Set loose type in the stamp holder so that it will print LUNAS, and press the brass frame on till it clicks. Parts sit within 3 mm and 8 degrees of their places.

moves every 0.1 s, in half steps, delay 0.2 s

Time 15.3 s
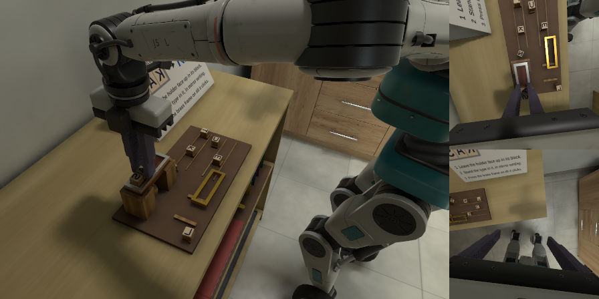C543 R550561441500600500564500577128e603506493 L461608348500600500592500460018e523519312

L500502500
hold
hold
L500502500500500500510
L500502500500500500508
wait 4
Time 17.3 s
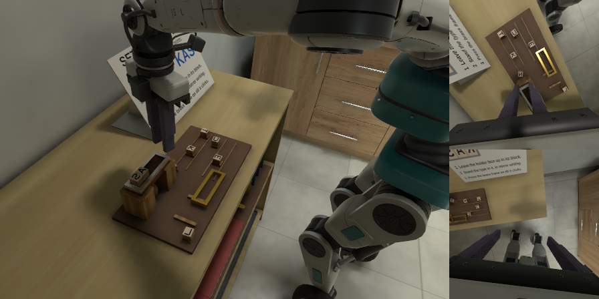C543 R550561441500600500564500577128e603505493 L472607370500600499560499420026e520513319

L502558505
L498540499
L498522499
L500510500
hold
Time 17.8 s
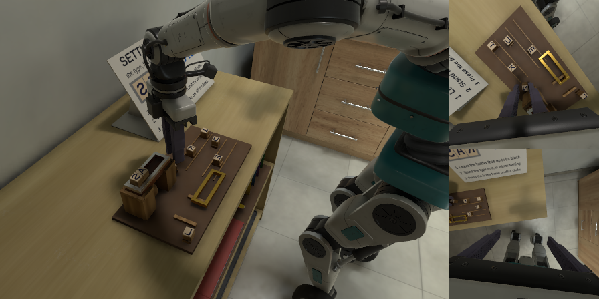C543 R550561441500600500564500577128e603505493 L473620372500600500556500417026e517516323

hold
hold
L498508499
L499518497
L499524497
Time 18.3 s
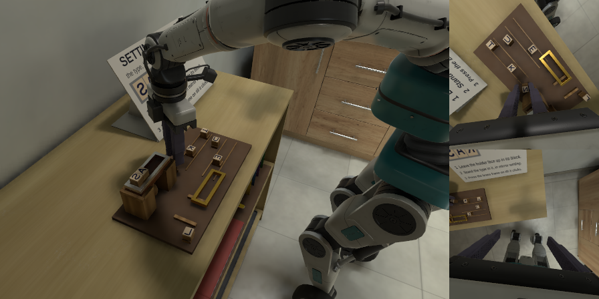C543 R550561441500600500564500577128e603506493 L473621372500600500556500417026e517516323

L499524497
L498518499
L500510500500500500486
L500504500
L500502500
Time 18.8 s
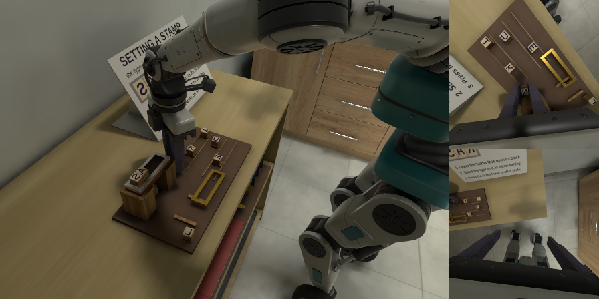C543 R550561441500600500564500577128e603506493 L473626371500600500556500417026e515518325

hold
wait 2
L500498500500500500494
L500488500
L500478500500502500500
L496472505500512500500
